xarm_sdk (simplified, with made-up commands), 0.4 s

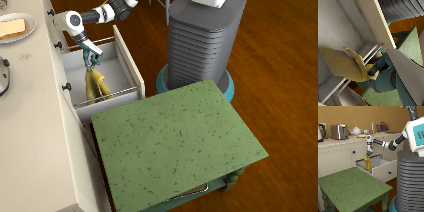R 573 -333 655, 54 8 -84, -73 54 -42, 0, tips 9 35 125, 17 48 125, 6 45 63, -10 43 56, -22 42 51. Camera 1096 311 1383, -53 -29 -80, -48 88 0
arm.set_servo_cartesian([572.8, -332.7, 655.5, -153.5, 20.2, -116.6])
arm.set_gripper_position(0)
arm.move_thumb(8.5, 34.5, 124.7)
arm.move_index(17.3, 48.1, 124.6)
arm.move_middle(6.3, 45.0, 62.9)
arm.move_ring(-9.7, 42.9, 55.7)
arm.move_little(-22.0, 41.7, 50.8)

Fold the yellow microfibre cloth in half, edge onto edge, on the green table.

arm.set_servo_cartesian([569.8, -332.9, 675.9, -153.5, 21.5, -118.5])
arm.move_thumb(15.6, 49.2, 120.5)
arm.move_index(19.7, 35.4, 119.1)
arm.move_middle(6.3, 44.5, 63.3)
arm.move_ring(-9.8, 42.5, 55.9)
arm.move_little(-21.7, 41.7, 50.8)
